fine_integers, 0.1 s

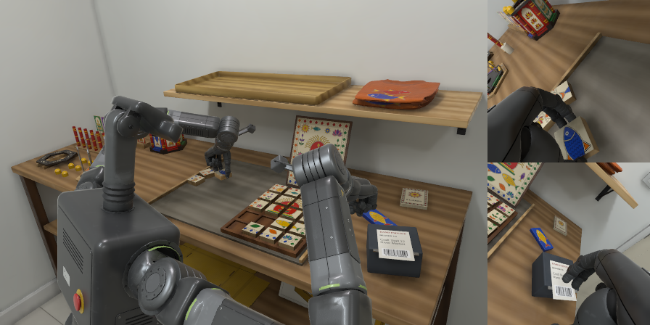R 449 -322 1010, 17 3 -99, 97 17 17, 54, tips 15 12 124, 24 81 126, 6 82 125, -10 40 66, -22 39 59. L 579 337 865, 1 1 -100, -9 -100 -1, 43, tips 15 -17 124, 24 -76 125, 7 -76 125, -10 -40 61, -21 -40 56. Base. Camera -107 -731 1450, 54 74 -40, 78 -62 -9
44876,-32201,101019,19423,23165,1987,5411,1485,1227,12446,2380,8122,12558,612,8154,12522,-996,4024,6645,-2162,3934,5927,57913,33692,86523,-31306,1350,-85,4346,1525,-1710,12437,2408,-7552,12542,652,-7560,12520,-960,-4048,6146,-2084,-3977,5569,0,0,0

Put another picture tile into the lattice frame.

44829,-32254,101001,19421,23157,1994,5380,1487,1216,12445,2382,8090,12558,612,8149,12545,-1031,4033,6644,-2072,3865,5931,56945,29467,87252,-30328,7125,-179,2846,1605,-2956,12250,2359,-6879,12462,633,-6865,12356,-960,-4048,5846,-2096,-3954,5425,10,18,-5
